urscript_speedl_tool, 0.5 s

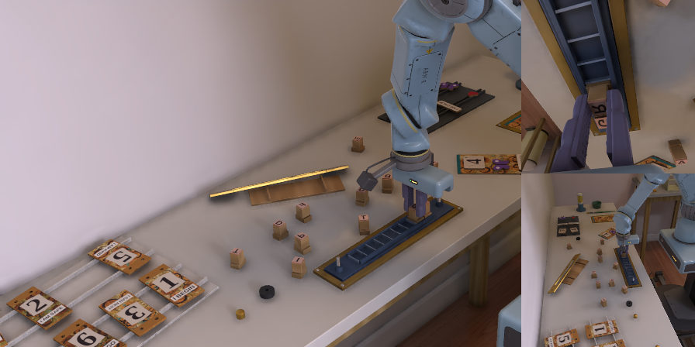R 189 747 1131, 0 100 1, -64 0 77, 16. Camera 788, -5 50 86, 99 11 0

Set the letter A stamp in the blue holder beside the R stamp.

speedl(in_tool([0.000, 0.000, 0.000, 0.00, 0.00, 0.00]), a=5)
rq_move(159)
